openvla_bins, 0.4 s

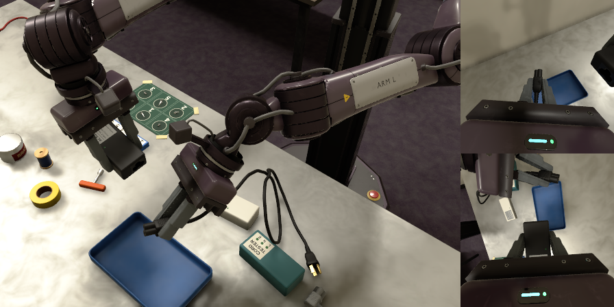R -175 -1 723, 22 71 67, -70 59 -39, 48. L -99 110 687, -61 77 20, -41 -52 75, 17. Camera 780, 0 -67 -74

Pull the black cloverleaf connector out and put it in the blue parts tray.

128 128 128 128 128 128 88 123 137 143 181 114 96 1
